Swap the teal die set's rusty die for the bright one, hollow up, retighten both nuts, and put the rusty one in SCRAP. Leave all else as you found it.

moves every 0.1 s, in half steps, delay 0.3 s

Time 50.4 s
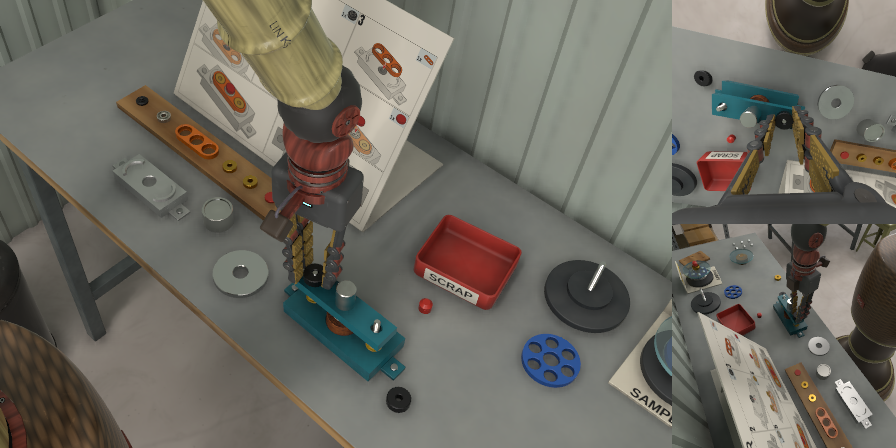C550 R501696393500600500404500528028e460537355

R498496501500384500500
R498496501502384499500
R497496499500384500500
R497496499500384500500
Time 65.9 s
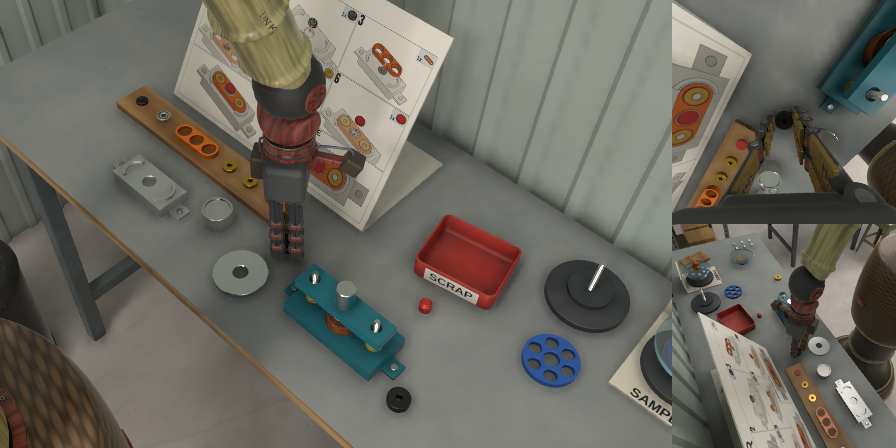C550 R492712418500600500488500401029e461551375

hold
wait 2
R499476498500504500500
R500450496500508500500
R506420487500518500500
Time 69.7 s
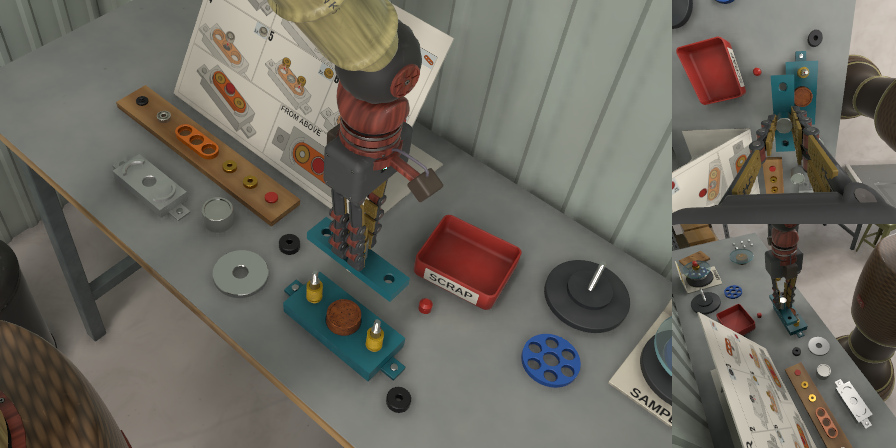C550 R516688400500600499433499426024e466540358

R499538498
R499522498502502499514
R499508498
hold
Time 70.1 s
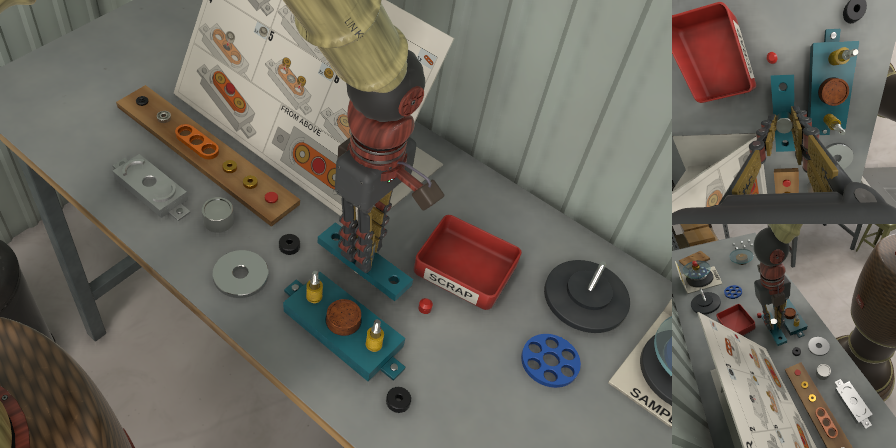C550 R518705406500600500433500426024e472550365

hold
hold
hold
hold
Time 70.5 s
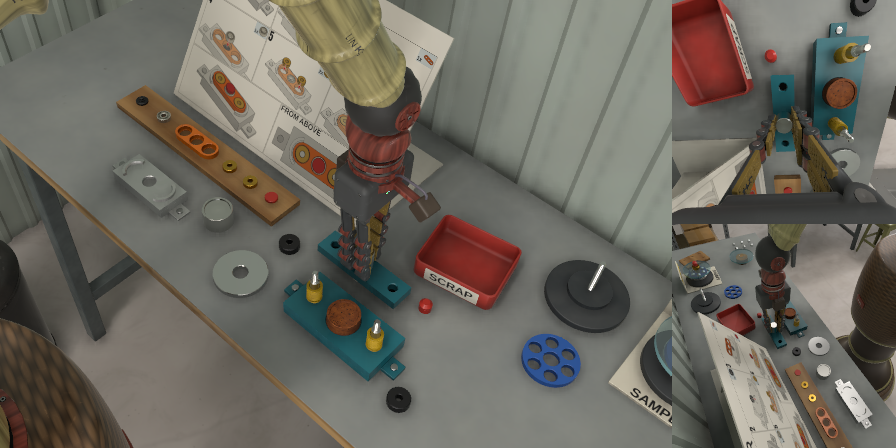C550 R518706407500600500432500427024e473551366

hold
hold
hold
R501476497
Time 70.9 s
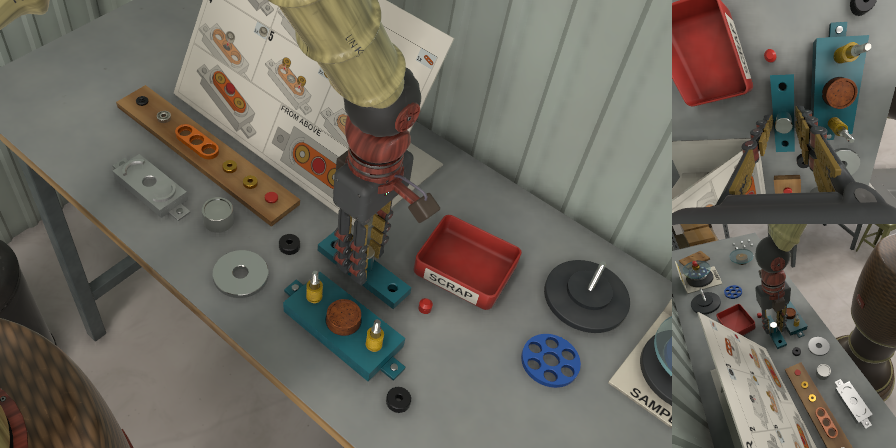C550 R518707407500600500432500427038e473551366

R500452496
R497428490
R492420479501498502520
R488440456
R481474430
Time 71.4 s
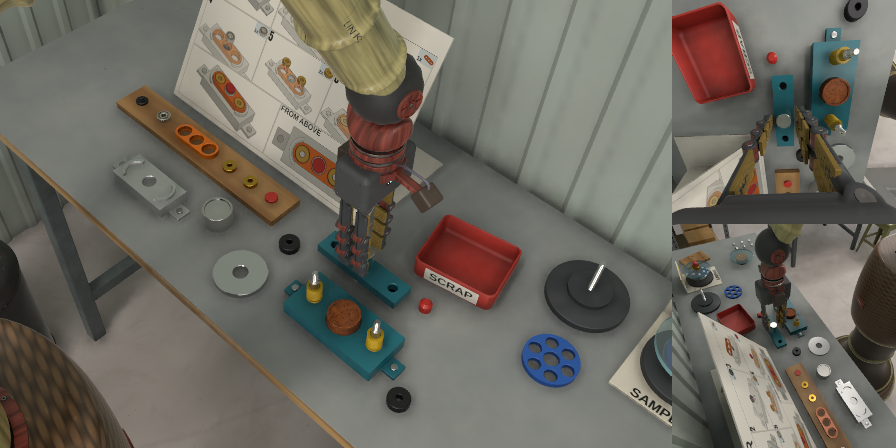C550 R517698406500600500432500427038e469545362

R475512413
R475536413
R479558436
R490564467499500498477
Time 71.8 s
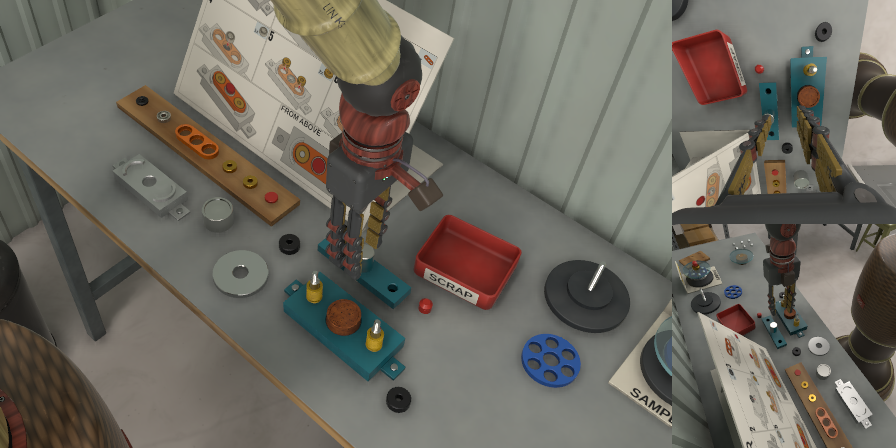C550 R513693390500600501433500426054e465538353

R496554489
R498532497
R498512497
R498498497500500500500
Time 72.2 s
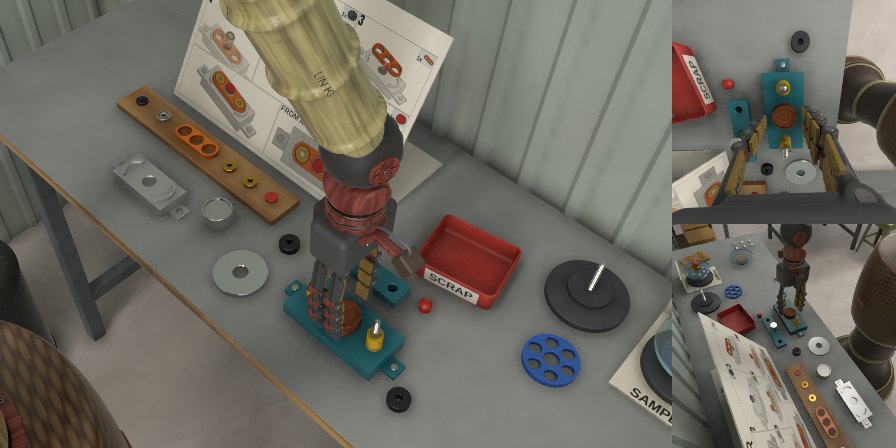C550 R511705384500600501433500426058e470544354

hold
hold
hold
hold
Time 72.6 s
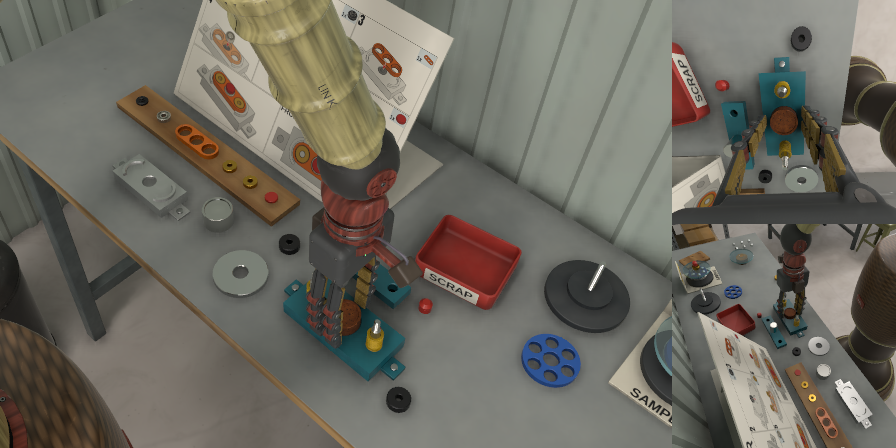C550 R511706384500600500433500426053e470545354

hold
R501480497
R504460500500506500500
R527446515500522500500
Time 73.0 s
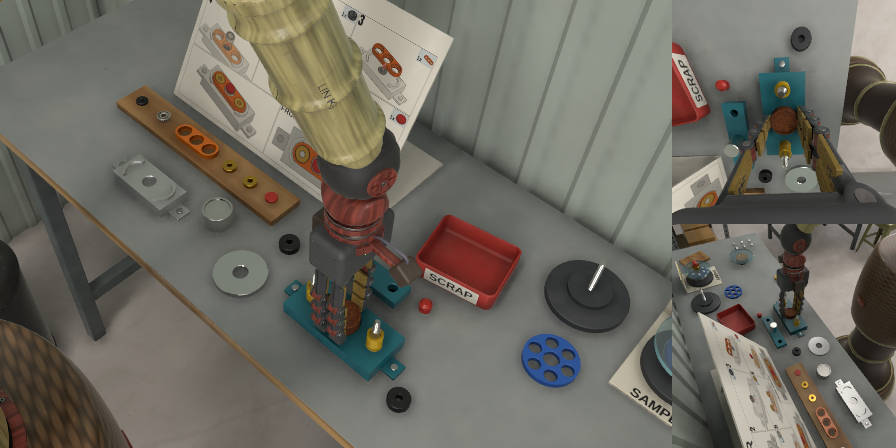C550 R511706384500600500433500426043e470545354

R553446532500538500500
R577458546501552502500
R595472556500560500500
R601482559500562500500
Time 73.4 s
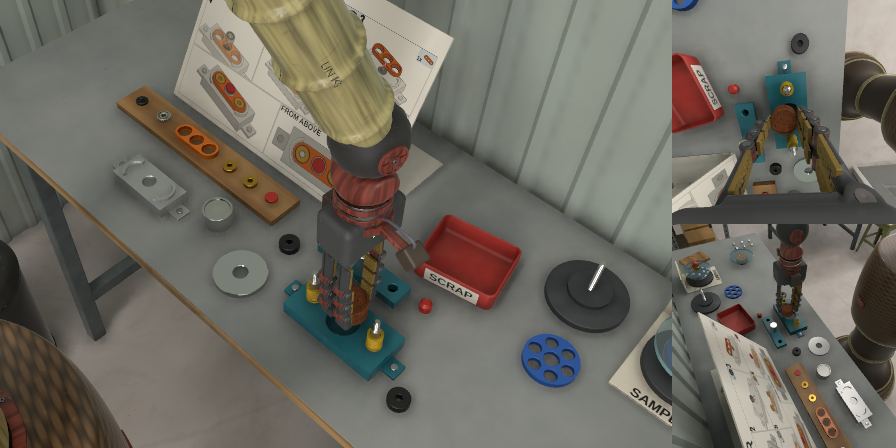C550 R517697388500600500422500437043e469541353

R598486559501562497500
R594488554502560496500
R587490551502554496500
R566496538502542499500
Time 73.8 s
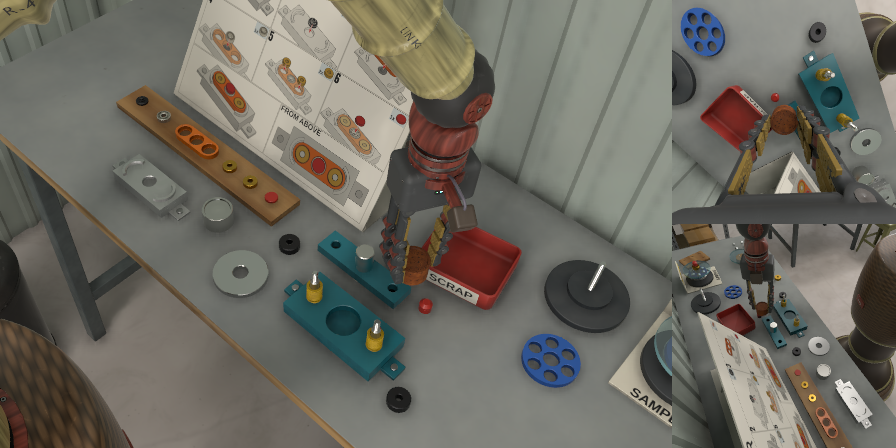C550 R538694401499600499402498479043e479549359

R543502526502528499500
R520502511502514499500
R503498501
hold
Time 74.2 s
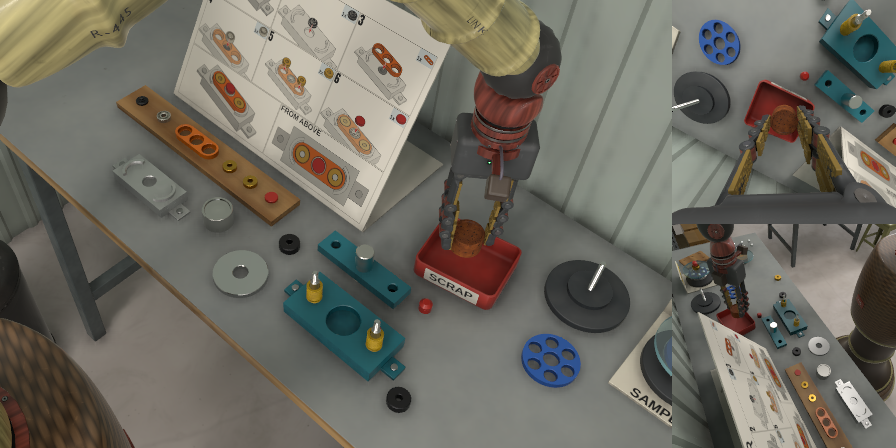C550 R553695410499600500401499511043e486557364

R498494497
hold
hold
R500516496
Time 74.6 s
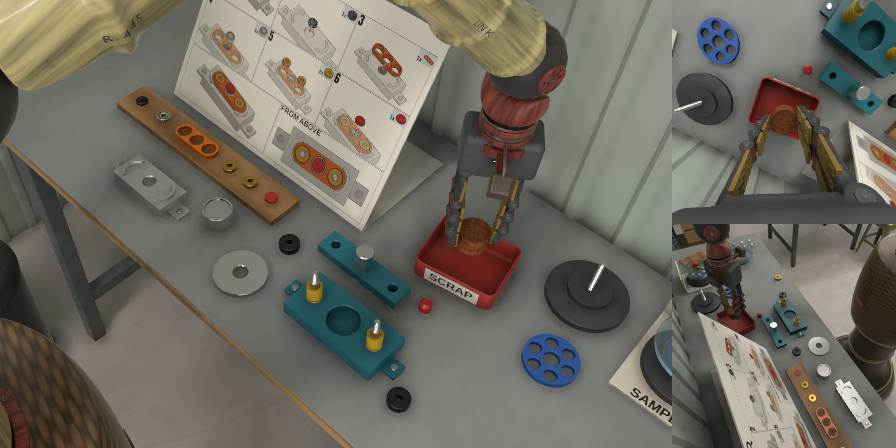C550 R554695410499600500401499513043e487558364

R499536491501500497500
R498550492
R501546497
R499534498
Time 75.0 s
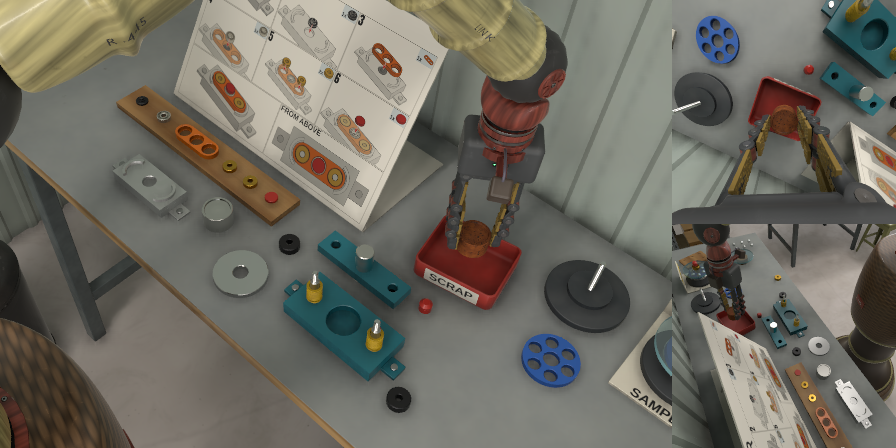C550 R554700410500600500401500513043e488560365

R498520497500500500510
hold
R498498497
hold
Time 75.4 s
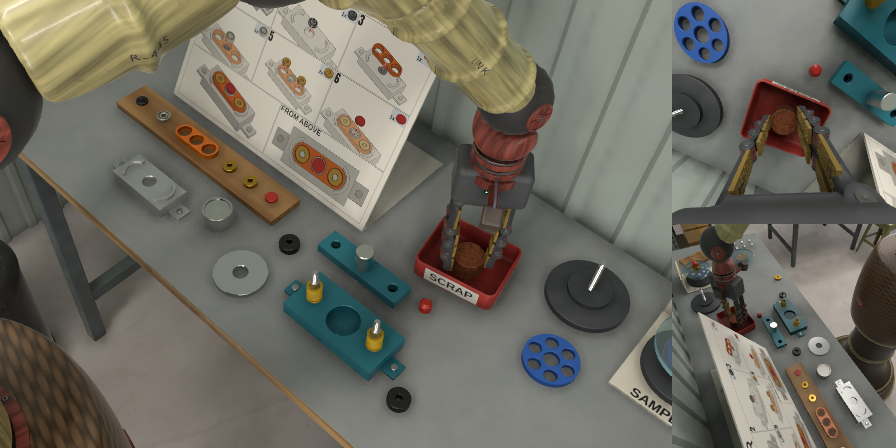C550 R554708410500600500401500513043e490565366

hold
hold
hold
hold
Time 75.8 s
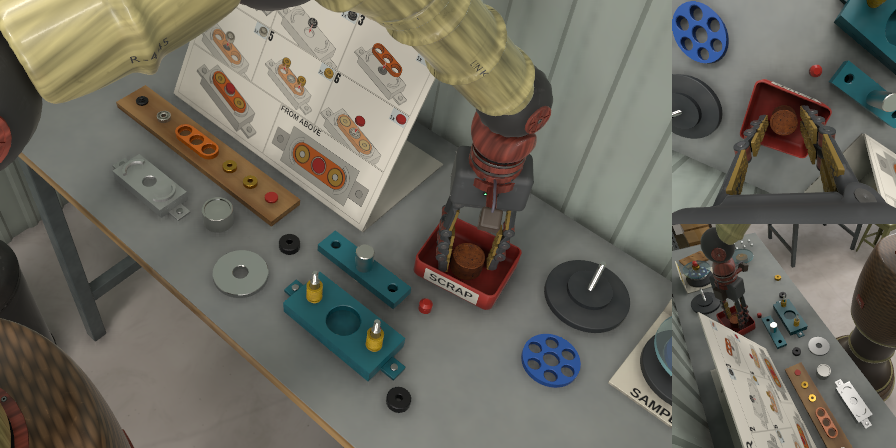C550 R554708410500600500401500513053e491566366

R498470497500498500500
R495442499500490500507
R472416504502466499500
R440410509500442500500
R408422516500432500500
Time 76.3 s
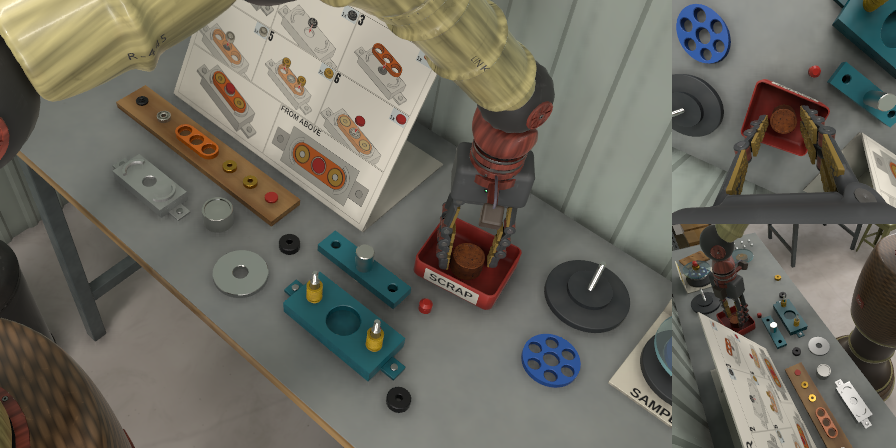C550 R554703410500600500400500510053e489562365

R386448522498428501500
R376472525498428501500
R374484526499428503500
R373492525499428503500
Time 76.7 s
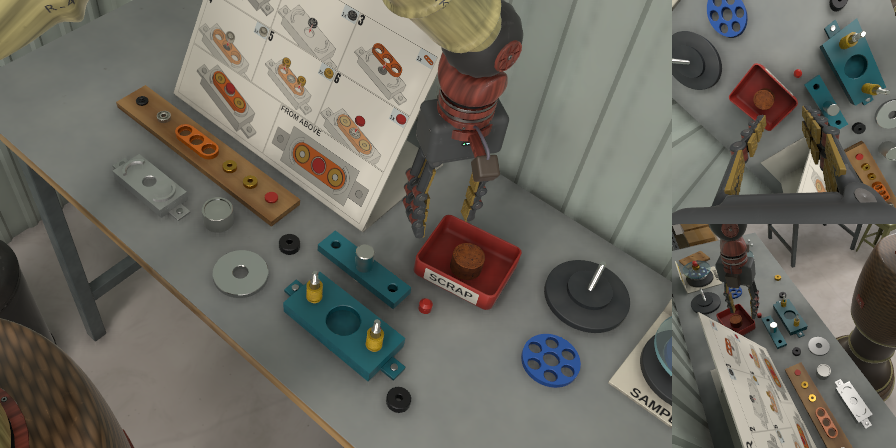C550 R532686414501600500410501456060e474547363

R372498523499428503500
R371500524501426502500
R371502524501426502500
R372508526501428502500
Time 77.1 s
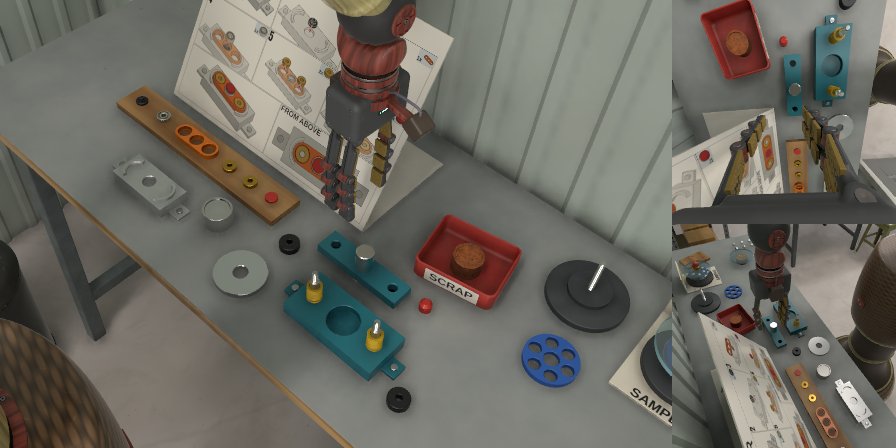C550 R505685420501600500446500416060e459539365

R373516525501428502500
R383534521499430503500
R401550520501434502500
R434558510501448502500
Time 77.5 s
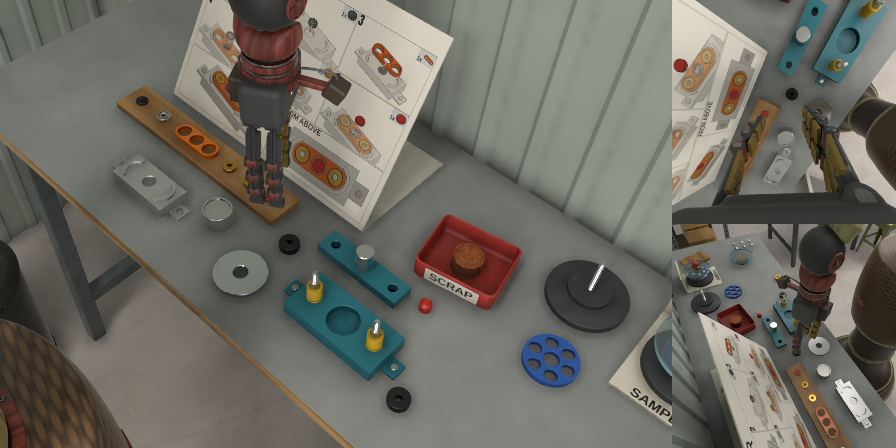C550 R477688426501600500498500400060e446536367

R468550505501466502500
R490530499501482502500
R498510497
hold
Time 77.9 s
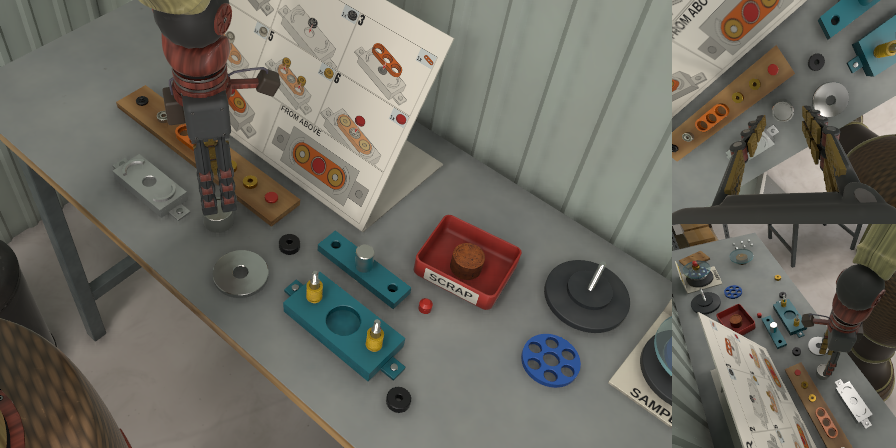C550 R465700428500600500531500405060e442542375

hold
R502522499
R503546501
R502552499
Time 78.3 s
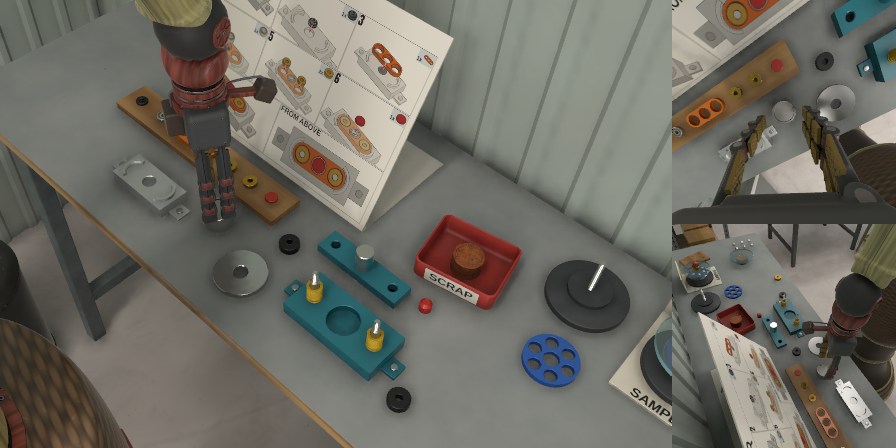C550 R465701428500600501532500405060e442543375

R502538499
R500520496
hold
hold
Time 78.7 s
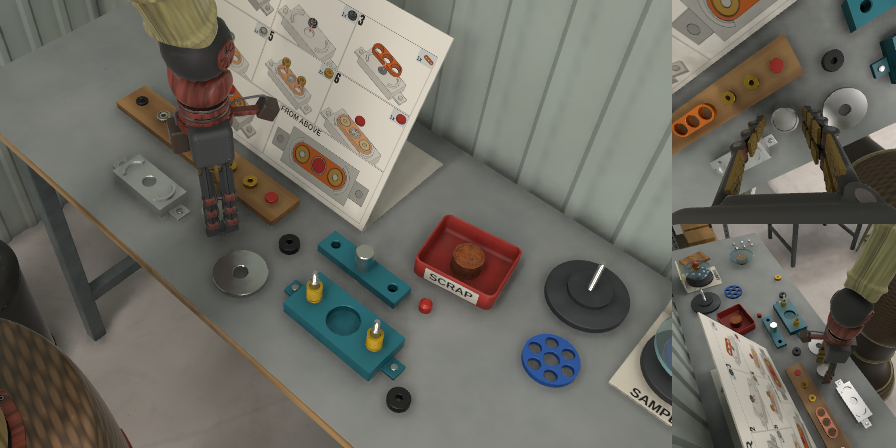C550 R466711429500600500532500405060e445549381

R499496498500500500475
hold
hold
hold
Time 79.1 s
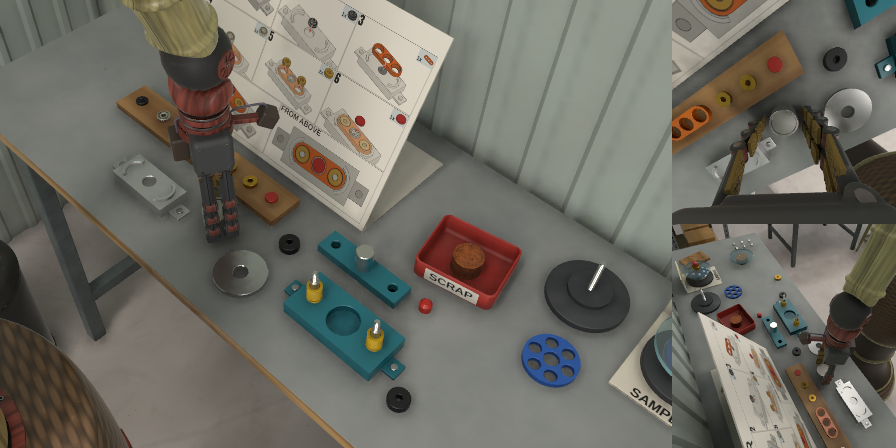C550 R465711428500600500532500405060e445550381

hold
hold
hold
hold
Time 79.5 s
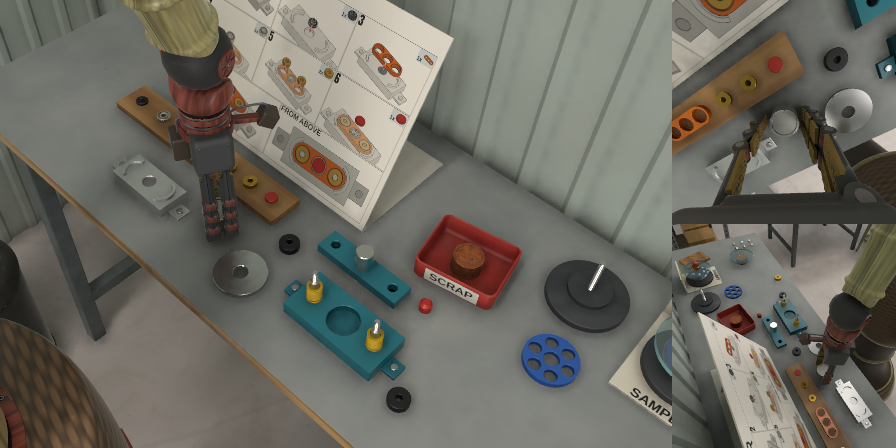C550 R466712428500600500532500405044e445550382

hold
hold
hold
hold
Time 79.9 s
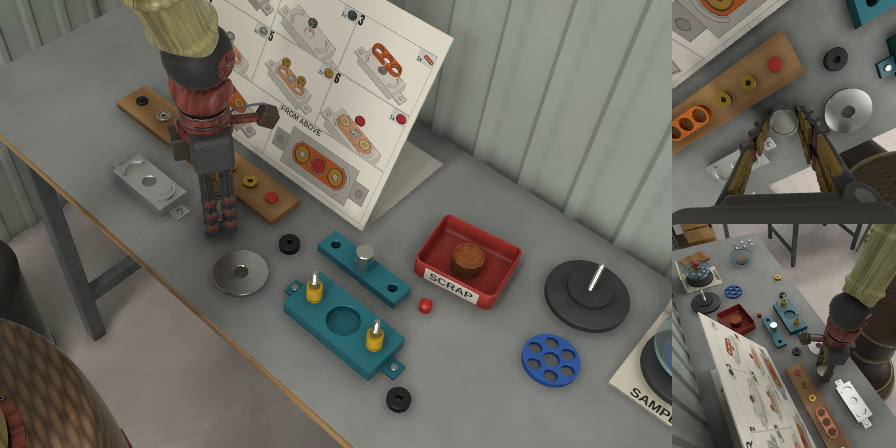C550 R466712428500600500532500405043e445550382

R501474497500506500500
R502448496500512500490
R510418490500520500500
R520402475500530500500
R539400459500536500500
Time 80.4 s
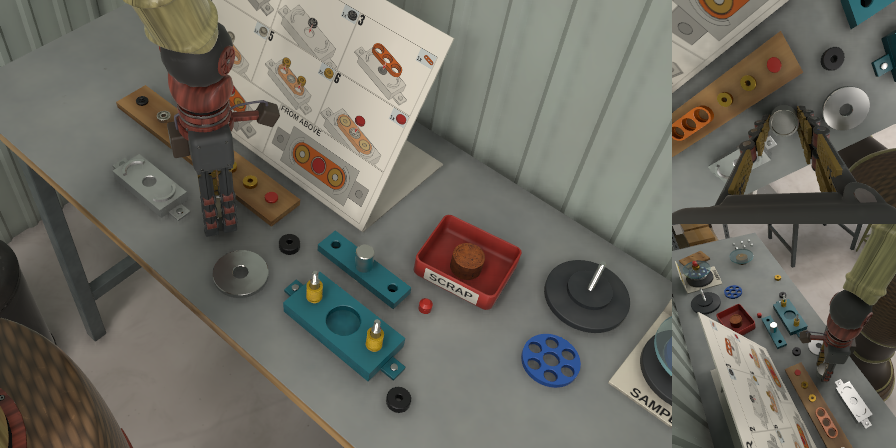C550 R466707428500600500528500404043e444547379

R553412444500536500500
R565432433498536501500
R575446427497538499500
R580462422499538498500
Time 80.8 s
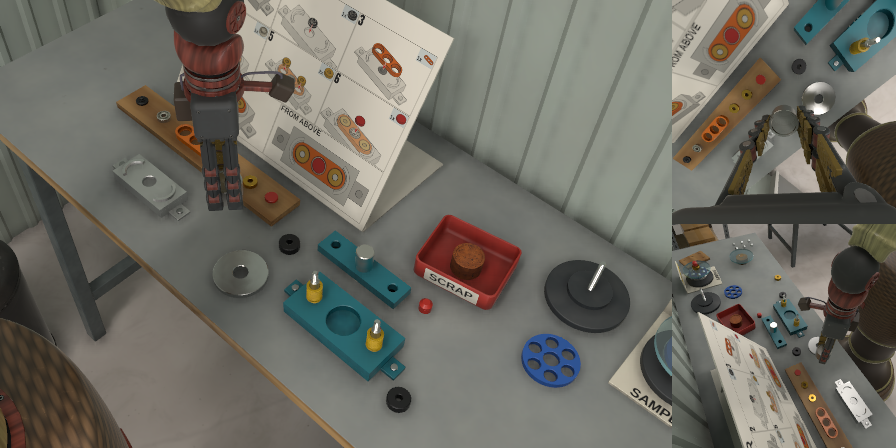C550 R474688420500600501504501400042e443534364

R581474416499538498500
R583484415499538498500
R583494415497538499500
R577520421497538499500
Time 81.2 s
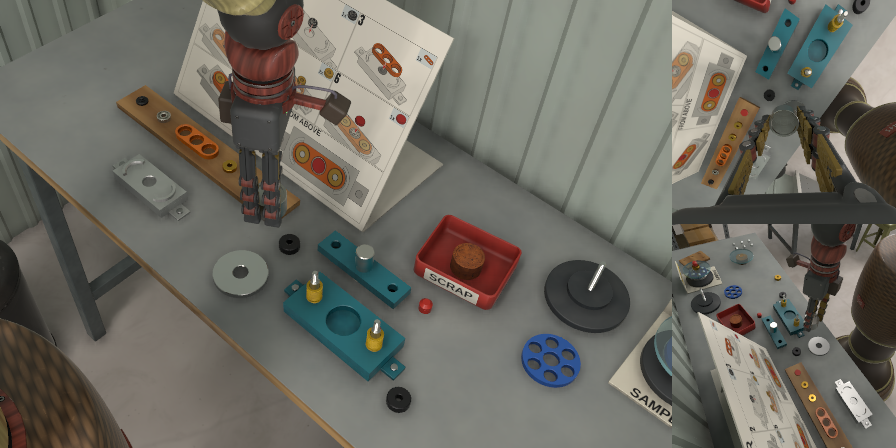C550 R490679404500600501476501403042e447529352

R568546431499538498500
R548574451499536498500
R527586471499534498500
R512574484499526498500
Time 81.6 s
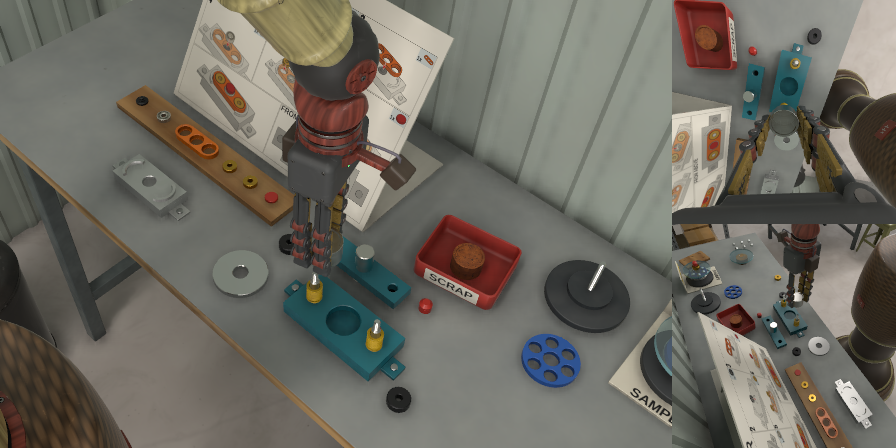C550 R508686387499600501446500416042e457532348

R502550492499516498500
R498524497
R498508497
hold
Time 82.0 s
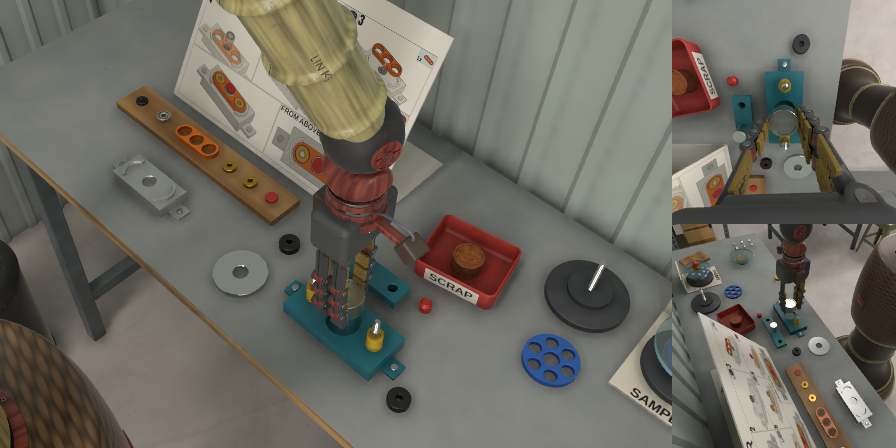C550 R511700384500600500434500425042e467541352

hold
hold
R499498498
R499502498
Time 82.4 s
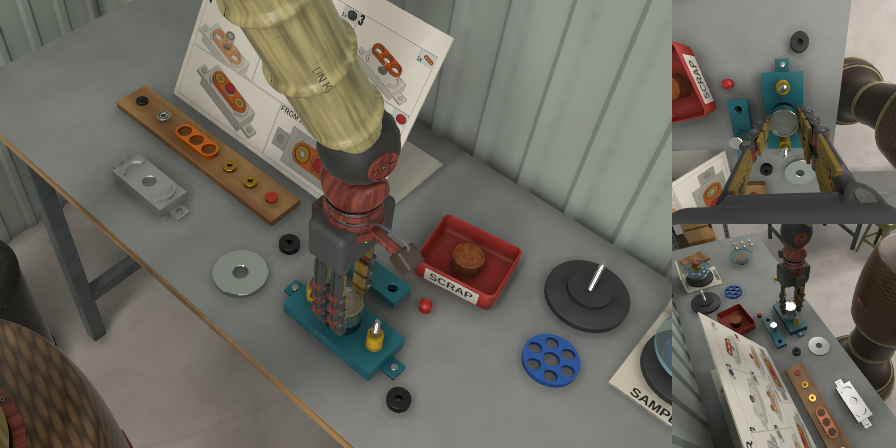C550 R511702384500600500433500426042e468542353

R497506499
R497506499
R499506498502502499500
R499506498
R498506497
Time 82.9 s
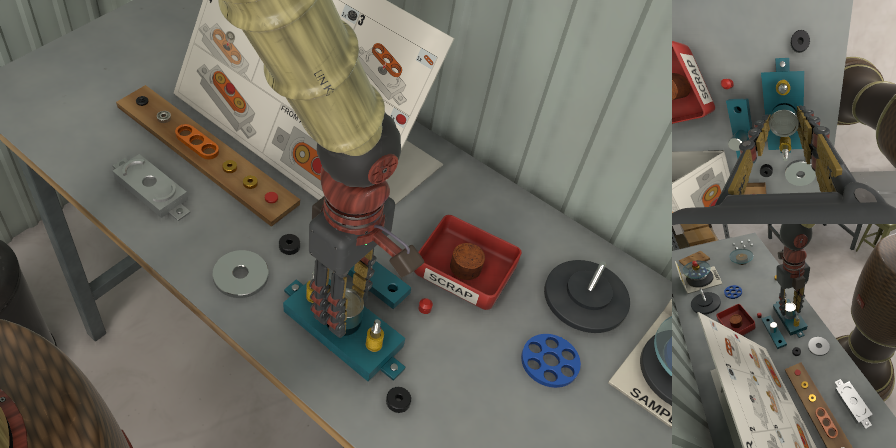C550 R511704385500600500433500426042e468543354

R499506498
R499504498
R499504498
R499504498
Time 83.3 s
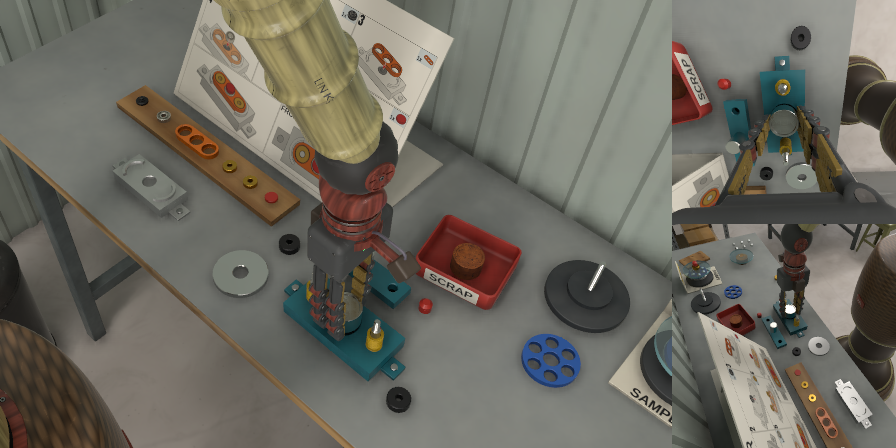C550 R511706385500600500432500426042e470545354

R499508498
R499508498
R499496498
hold
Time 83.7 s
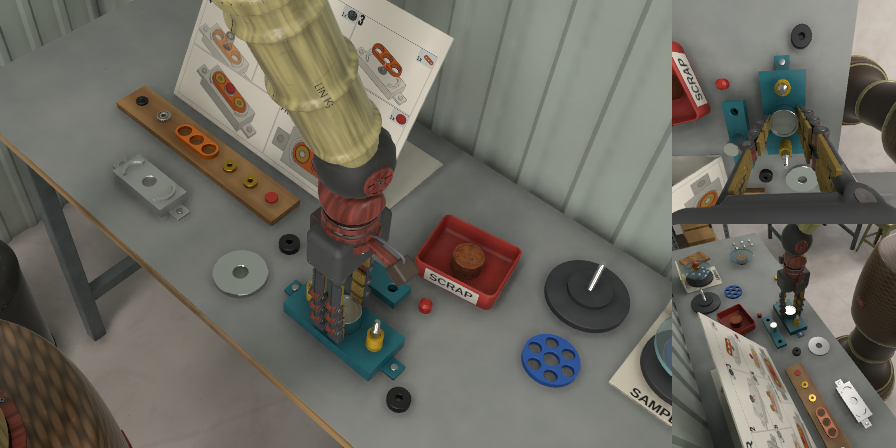C550 R510707385500600500432500426042e470546355

hold
hold
hold
hold
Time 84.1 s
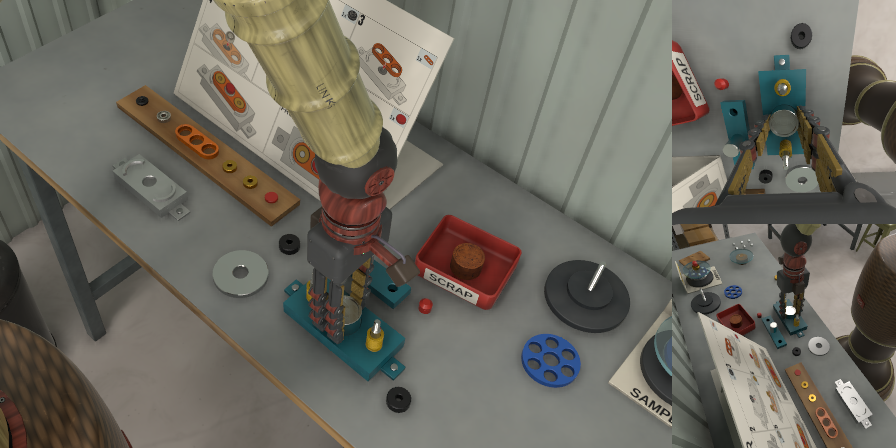C550 R510707385500600500432500426042e470545355

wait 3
R499500498501500502500
R499504498
R499506498
R499508498
R499512498
R499496498500500500500
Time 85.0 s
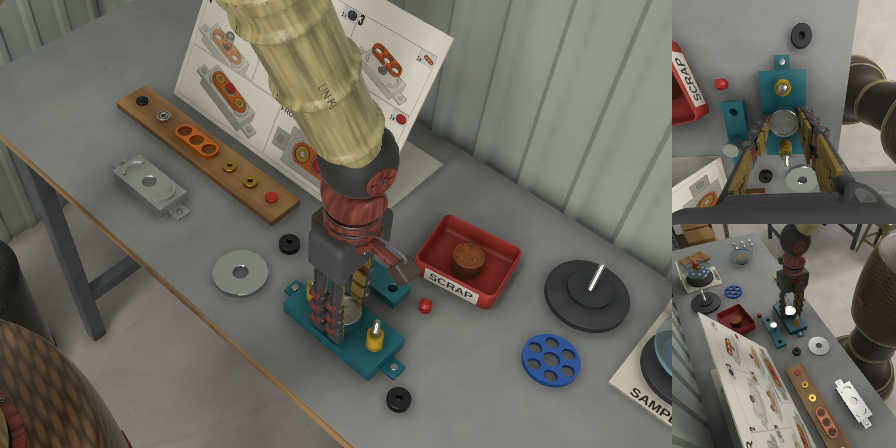C550 R511707385500600500432500426042e471546355

hold
hold
hold
hold
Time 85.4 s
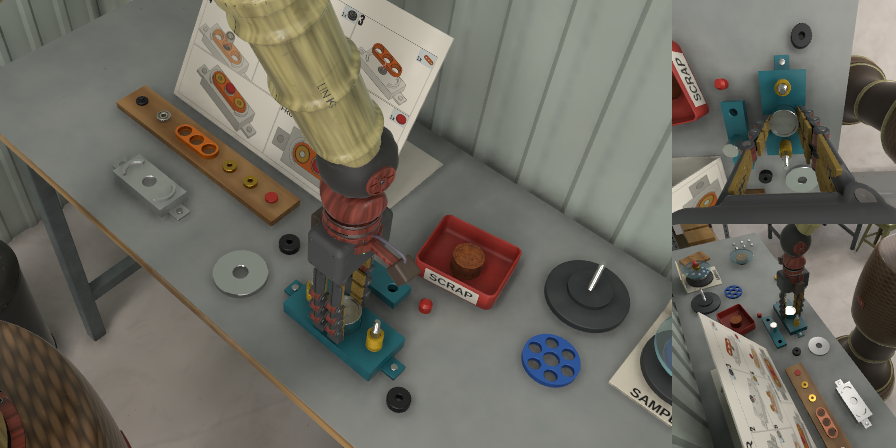C550 R511707385500600500432499426042e470546355

hold
R498496497502500499500
hold
R500496496
R500498496501500502510
hold
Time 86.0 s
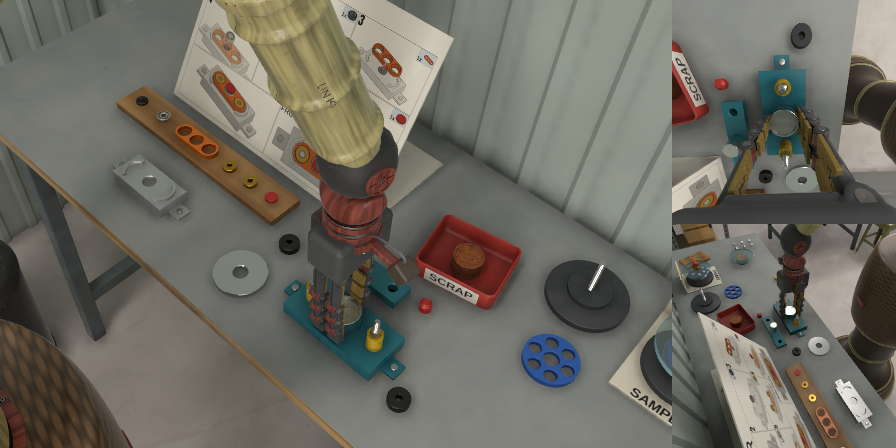C550 R510707385500600500432500426042e470545355

R498498497500500500511
hold
hold
hold
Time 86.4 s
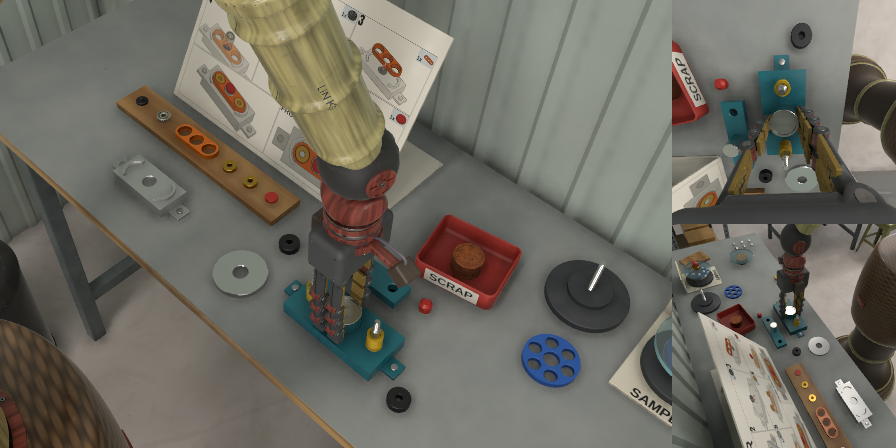C550 R511707385500600500432500426043e470545355

hold
hold
R501478497
R502456499502498499486
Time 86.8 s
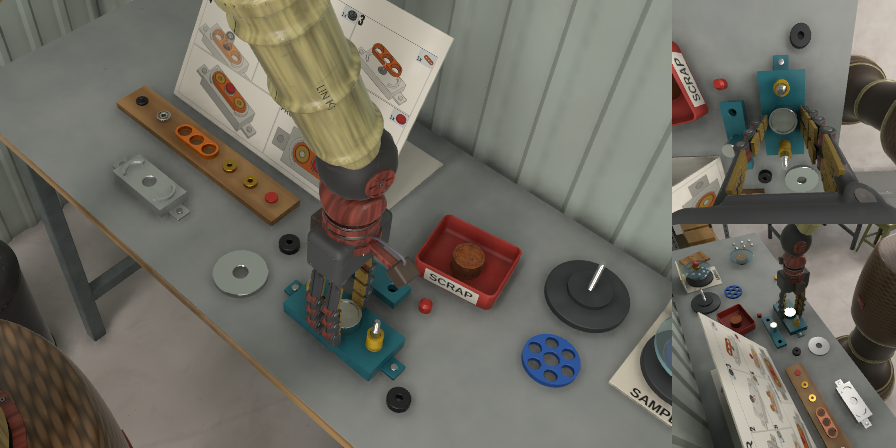C550 R510707384500600500432500426054e470545355

R502432508
R505420520500500500500
R516432548
R524458574
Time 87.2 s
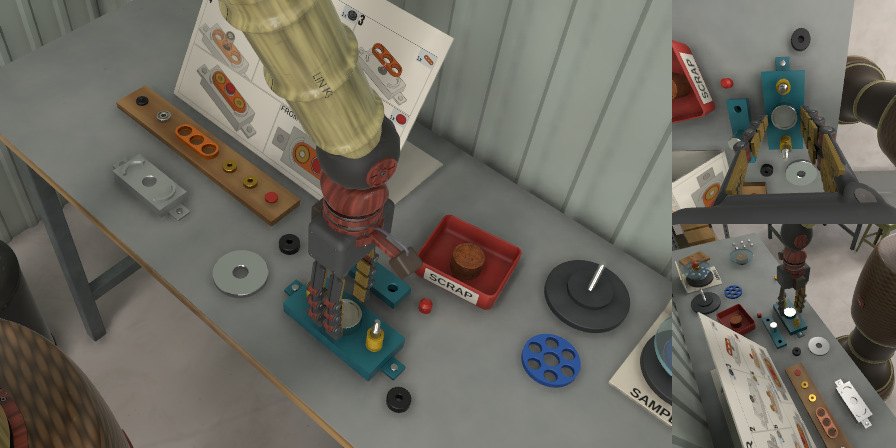C550 R511699385500600501433501426054e466540352

R530492584
R528516576
R515530547
R505528520
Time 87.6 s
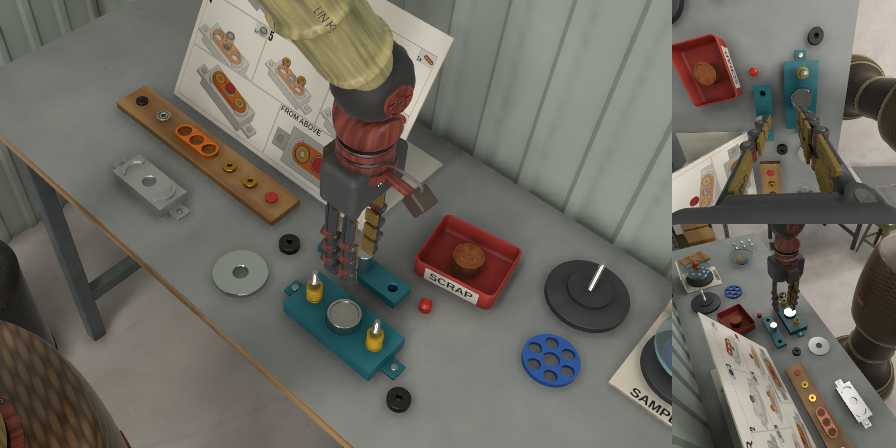C550 R516691402500600500433500426040e465539356

R499518503
hold
hold
hold
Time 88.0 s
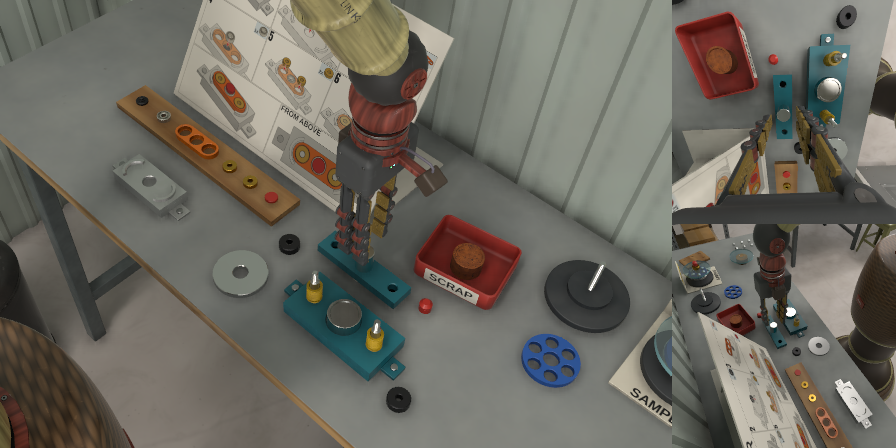C550 R518696407500600500433500426040e468545362

hold
R501522497500502500500
R501544497
R499550498
R500536500500502500500
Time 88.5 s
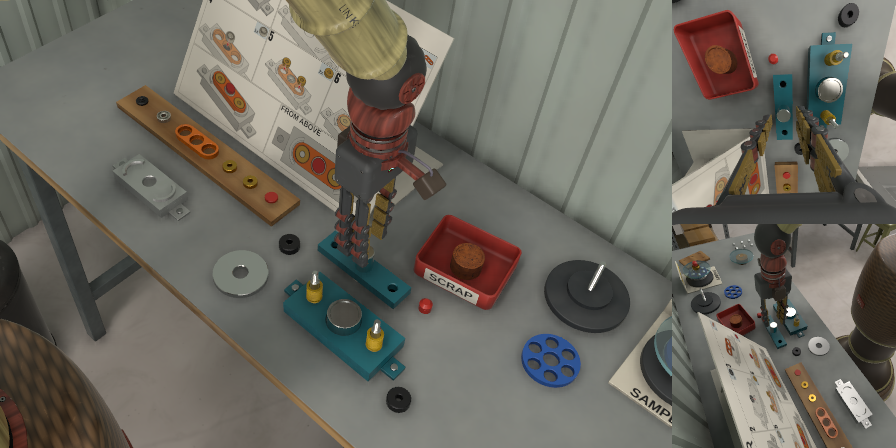C550 R518698407500600500432500426040e469546363

R498518497
hold
hold
R499496498502500499474
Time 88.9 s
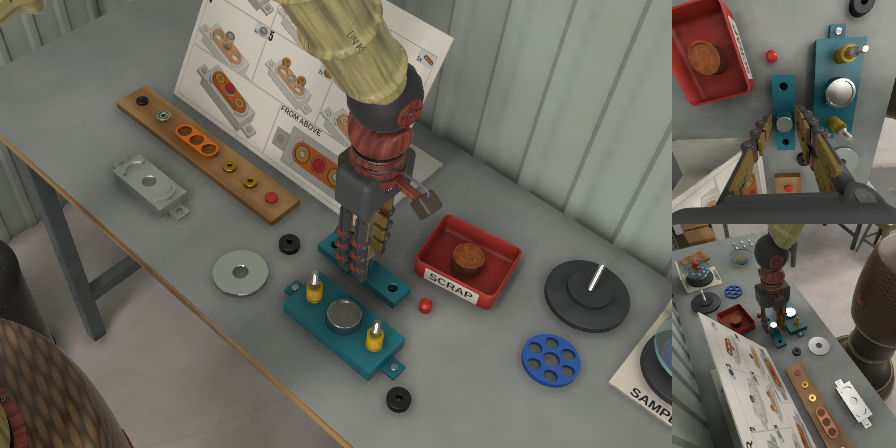C550 R518707407499600500432499427040e473552366

hold
R501496497
hold
hold
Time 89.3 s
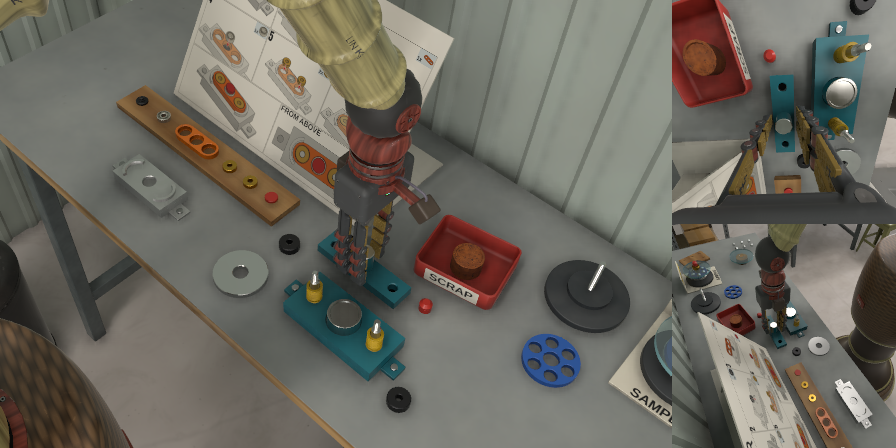C550 R518707407500600500432500427040e473551366

hold
hold
hold
hold
